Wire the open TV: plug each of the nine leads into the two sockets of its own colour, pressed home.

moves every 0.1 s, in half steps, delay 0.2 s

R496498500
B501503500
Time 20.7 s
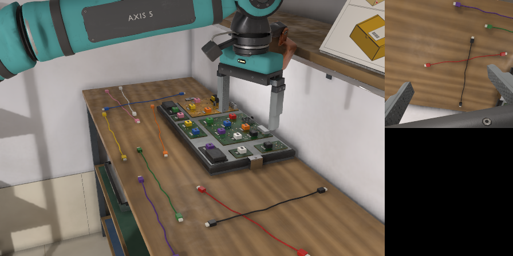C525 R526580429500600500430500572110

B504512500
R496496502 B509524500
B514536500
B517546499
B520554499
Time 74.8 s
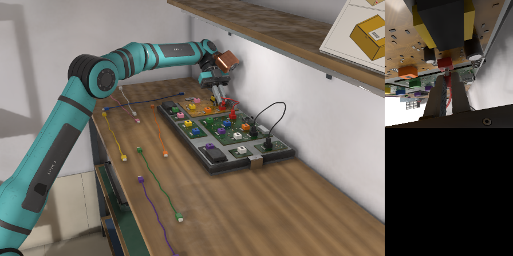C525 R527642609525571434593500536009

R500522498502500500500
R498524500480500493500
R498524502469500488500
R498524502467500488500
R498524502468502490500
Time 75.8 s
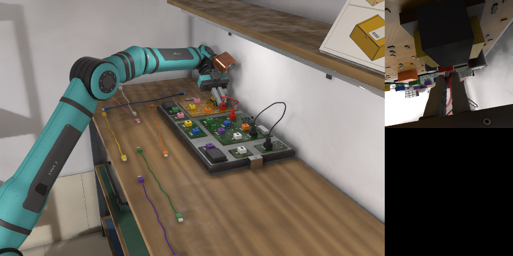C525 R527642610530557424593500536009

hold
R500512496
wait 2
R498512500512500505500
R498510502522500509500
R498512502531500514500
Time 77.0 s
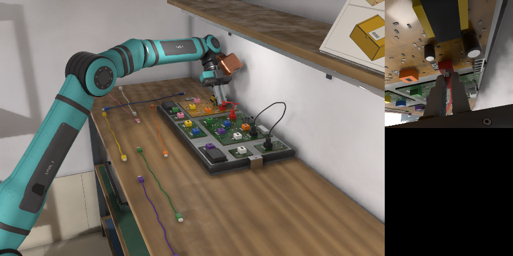C525 R527642609521582447593499536009

R498518502539500516500
R498522502537500514500
R498530504527500511500
R498538504
R498540504502500502500
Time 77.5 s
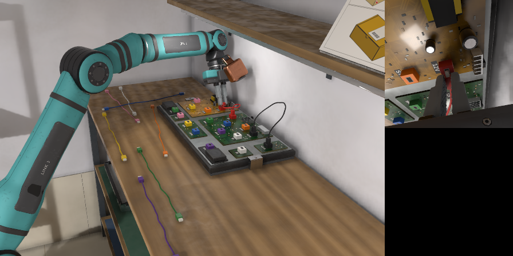C525 R527643609514593466593499536009

R498542504490500497500
R496542506484500495500
R496540504482500495500
R498536502482500495500
R498534502486500495500
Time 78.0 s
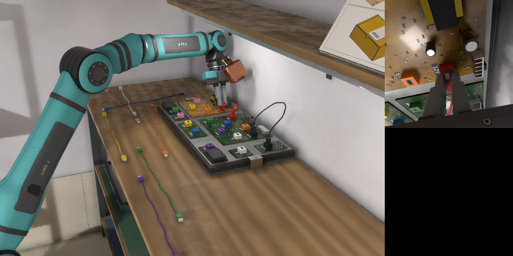C525 R527644610516590460593500536009

R498532502498500500500
R498528502512500505500
R500528500518500507500
R500528500
hold
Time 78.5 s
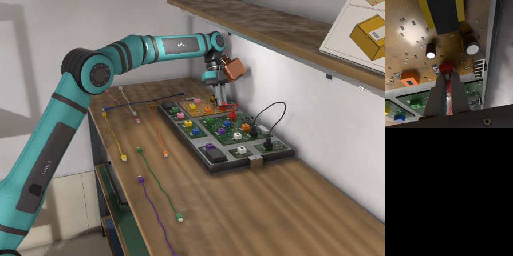C525 R527644610516590459593500536009

hold
hold
R490512495504494500500
R479500487504488502500
R456490470504472506500
R432480452501456514500
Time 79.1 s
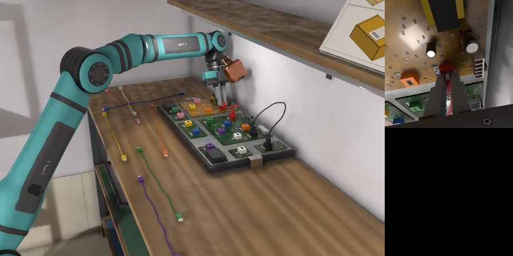C525 R527644610517591463592498538009

R407474433497440522500
R394472424495428528500
R413474433497418526500
R427482438499414524500
R433482436499412524500
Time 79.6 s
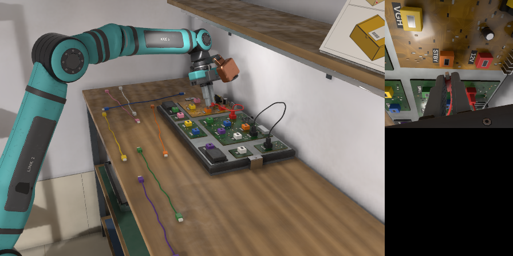C525 R511640599521594472566508575009

R437480433499412522500
R444480429499412520500
R454482426499412518500
R468484418497412518500
R485486411497412520500
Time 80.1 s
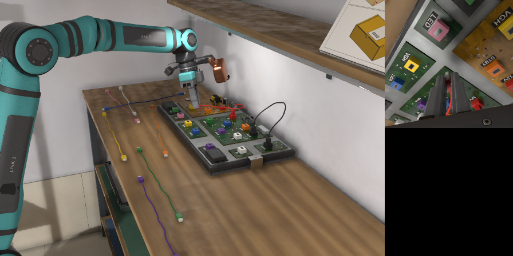C525 R501637587520596483516514598009

R505490406497412520500
R523492403497412522500
R539496402499414522500
R547498400499416522500
R545504396501420522500
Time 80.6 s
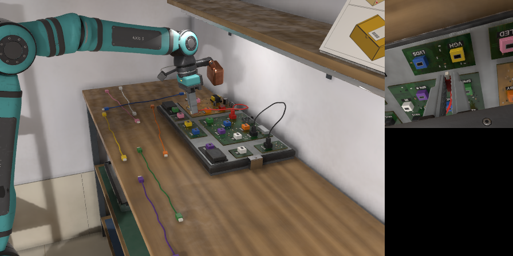C525 R502635569514599492457514589009

R538506392501426520500
R520512393503438518500
R501516400501450516500
R490526423501466514500
R489534449499476512500
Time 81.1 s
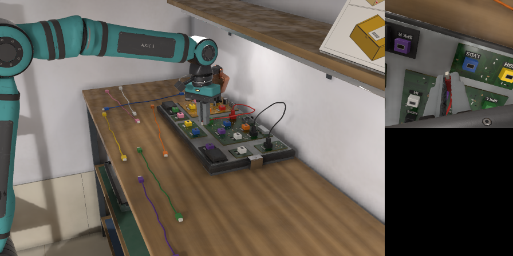C525 R508638547502600497418503557009

R491530474
hold
hold
hold
hold
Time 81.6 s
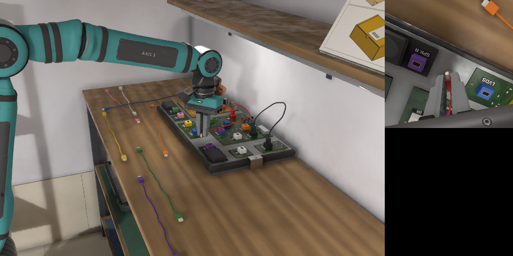C525 R507642542498600497414500551009

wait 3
R498496502
hold
hold
R498498500
hold
hold
R498502500500498500507
R498508500
R498514500
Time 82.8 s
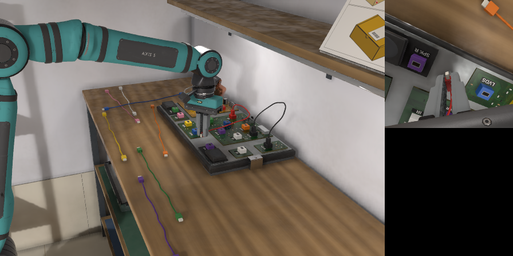C525 R507642543498600497414500550009

R498516500
R498516500
R498516500
R498516500
R498512500
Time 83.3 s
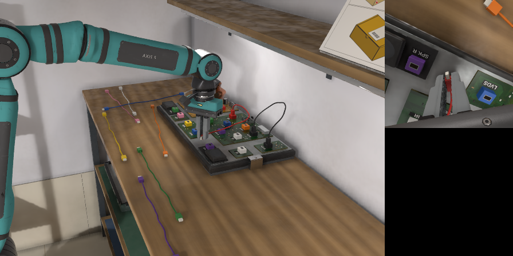C525 R507646543498600497413500550009

R496508500
R496502498500500500521
hold
hold
R498498500
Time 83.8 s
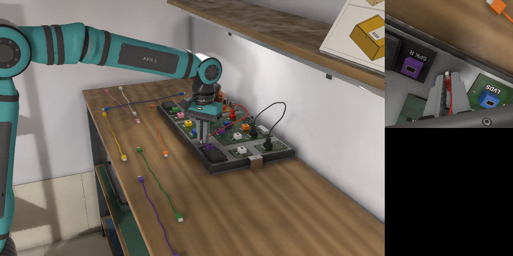C525 R507648542498600497413500550030

hold
hold
hold
hold
R498496500
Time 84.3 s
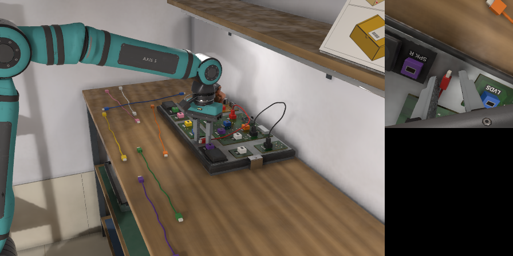C525 R507648543498600497413500550030

R498492500
R498486500
R498472500
R498458500
R498444500
R498436500
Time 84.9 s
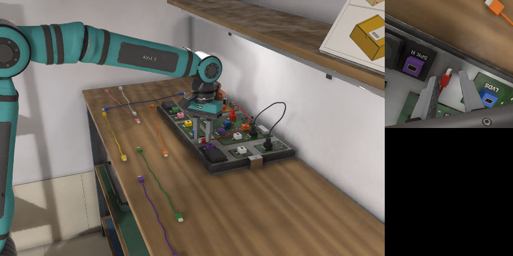C525 R507645543498600497413500550030

R498450500
hold
R498486500
hold
hold
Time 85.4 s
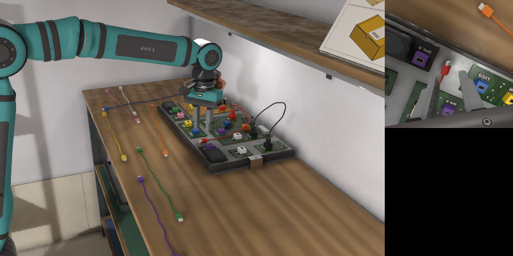C525 R507637543498600497413500550030

hold
hold
hold
hold
hold
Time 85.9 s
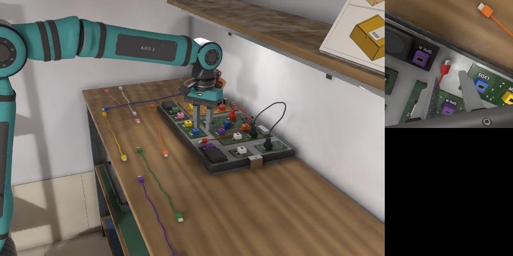C525 R507637543498600497413500550030

hold
hold
hold
hold
hold
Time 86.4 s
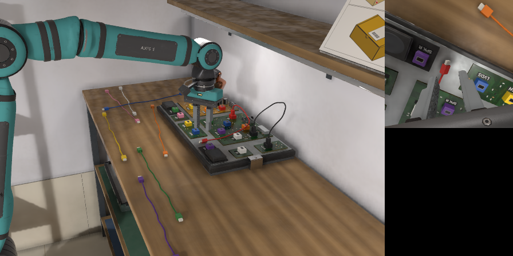C525 R507637543498600497413500550030

hold
hold
hold
R506504492509516511491
R515508487519530521500
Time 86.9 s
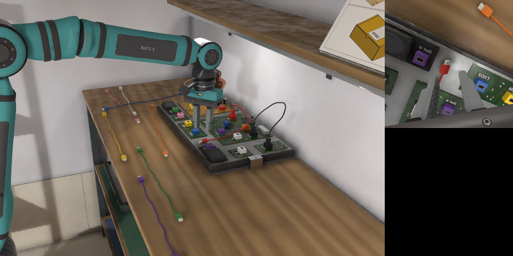C525 R507637543498600497413499550030

R523514483526544531500
R521514485530548536500
R519512489532550536500
R513510491532550536500
R508508494532550536500
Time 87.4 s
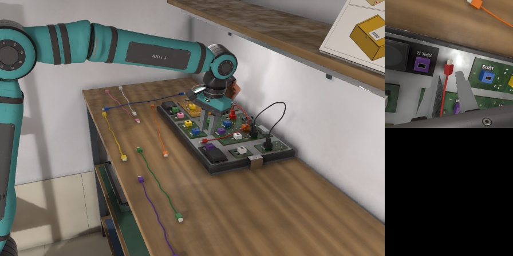C525 R511639540481597516431476568021

R502508498530546534500
R496516506523534525500
R491526512
R487530513
R489524511
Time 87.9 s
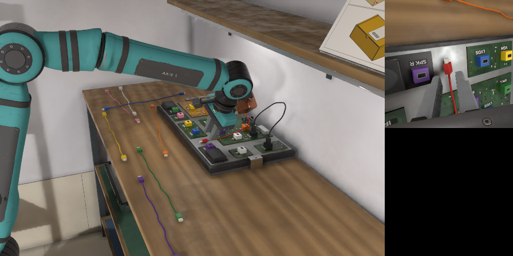C525 R511642540470587539459451577021

R492514508
R494506504500500500479
hold
hold
hold
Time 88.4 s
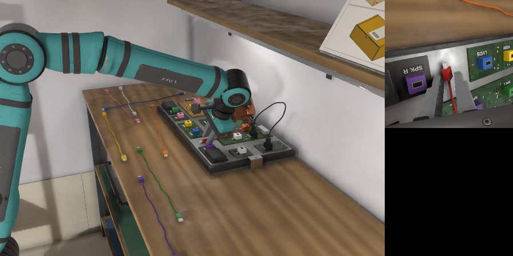C525 R510646542470587540460450577000

hold
hold
R498496500500500500530
hold
hold
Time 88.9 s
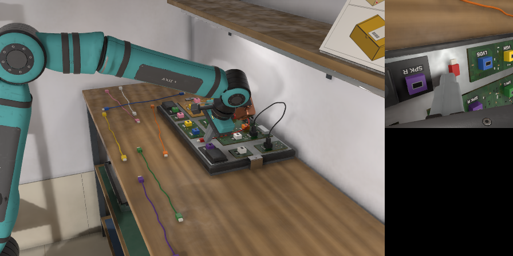C525 R510646542470587540460450577006

hold
hold
R500496498
R500494496
R504484492
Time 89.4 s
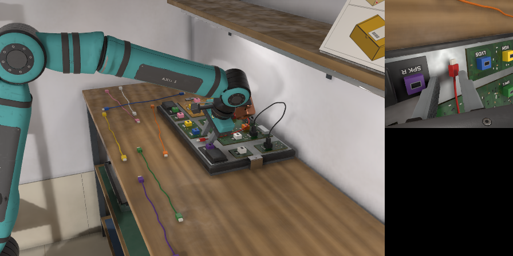C525 R510646542470586540460450577029

R509472486
R511462481
R511456479
R509460482
R507468486
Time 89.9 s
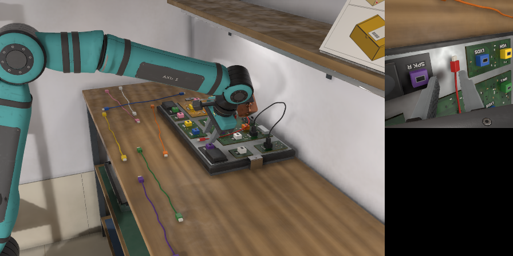C525 R512641539470586540460450577030

R504480492
R502488496
hold
hold
hold
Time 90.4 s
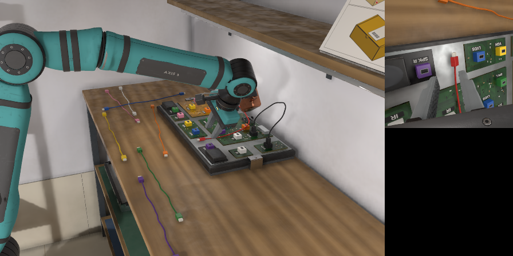C525 R513637538470587540460450577030

R497478488498506496500
R493460478496516496500
R481458471488536499500
R467468472480554507500
R461484478473570513500
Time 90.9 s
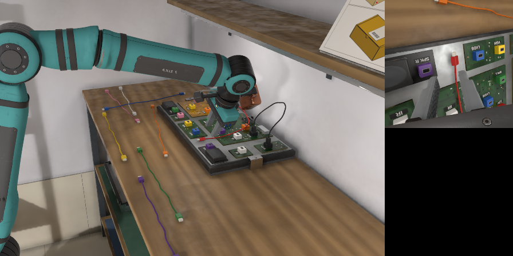C525 R512633535475588540468453583030

R459492484471578519500
R464496492471582521500
R470498500473584521500
R486500509475586519500
R499500516477588519500
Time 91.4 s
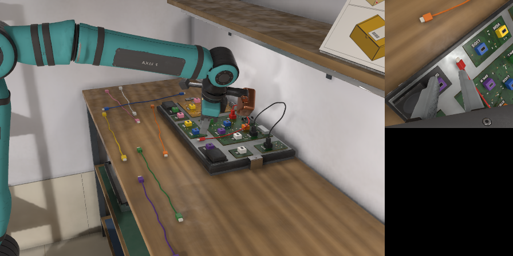C525 R506632532482592535516468593030

R513498519479588519500
R517498523481588519500
R517500523483586517500
R513500525483582515500
R505506518485574515500
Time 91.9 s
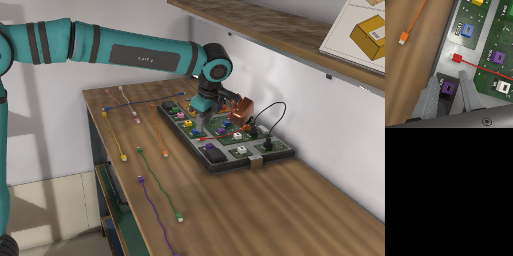C525 R508632536490595529573487567030

R497512516487564513500
R493520512491550514500
R492524508493536512500
R494518506496522508500
hold
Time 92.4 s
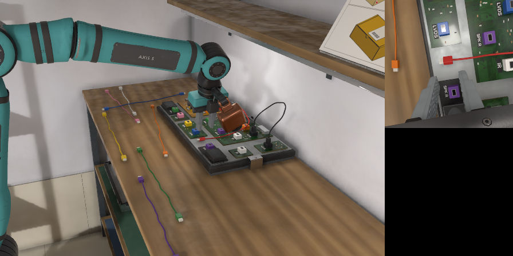C525 R508636539491596526594499535030

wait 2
R498498500
hold
R498502502502500498500
R494520506506504492500
R489538511513508485500
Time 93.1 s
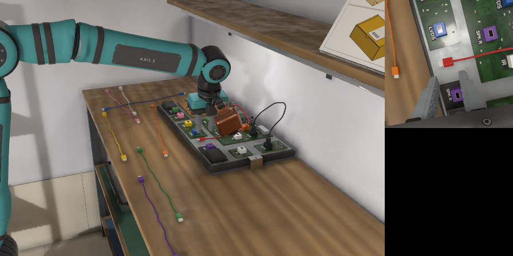C525 R508637539491596525595500532030

R487548515513508485500
R489546515
R495536514
R497528510
R498516506
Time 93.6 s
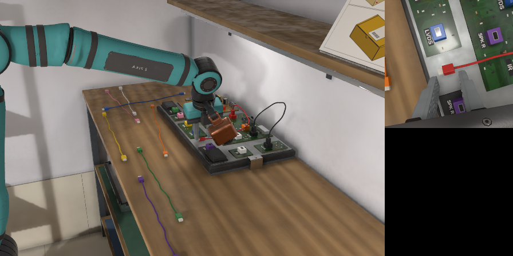C525 R507646542499595532595491528030

hold
hold
hold
R498498500500500500470
hold
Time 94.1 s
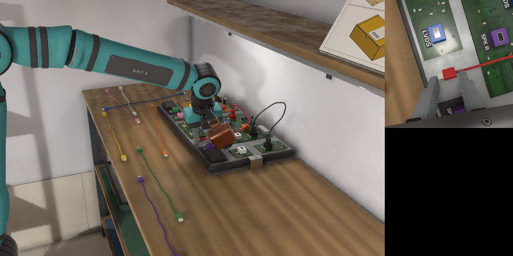C525 R507647543500595532595491528030

hold
hold
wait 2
R498498500500500500510
R498498500500500500508
hold
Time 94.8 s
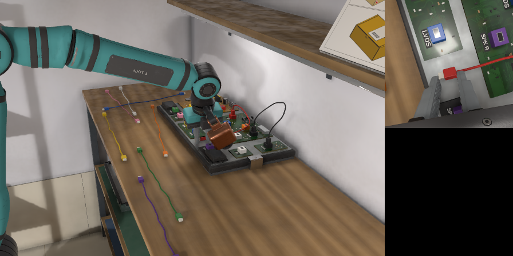C525 R507647543499595532595491528034

hold
hold
hold
R498484496498498496497
R499462490497494490500
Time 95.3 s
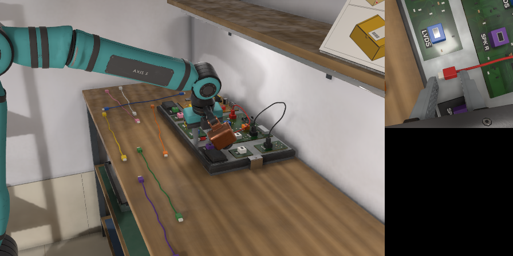C525 R507647543499595532595491528030

R490452491491480486500
R476458499483460483500
R462470504473442483500
R452478506467428484500
R448478501465422486500
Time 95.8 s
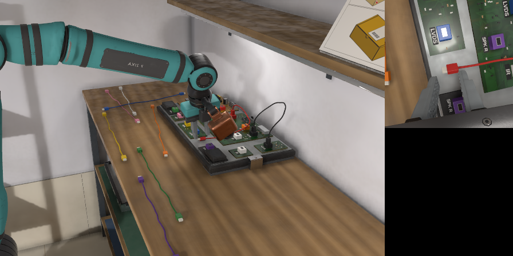C525 R504641542503597522586486549030

R448476499464418490500
R456474502462416494500
R467472510462416496500
R489474517462416498500
R511476523464416502500
